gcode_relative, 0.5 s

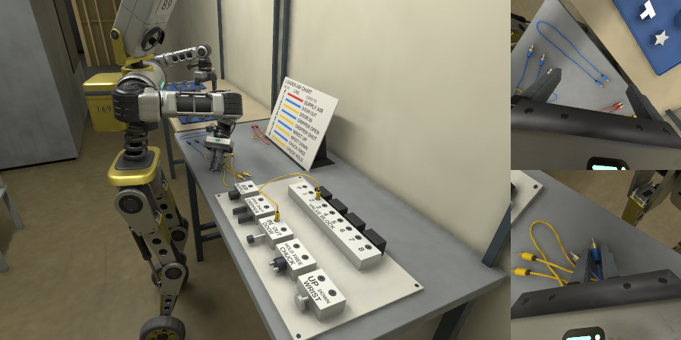R 270 -19 896, -30 -60 -74, -89 45 0, 18. L 260 440 1067, 0 0 -100, 64 77 0, 110. Base. Camera 282 -1121 1491, 12 86 -49, 99 -14 0

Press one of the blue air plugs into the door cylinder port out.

T1 G91 G1 X1.3 Y-1.2 Z-1.0 A0.0 B0.0 C0.0 S0.0
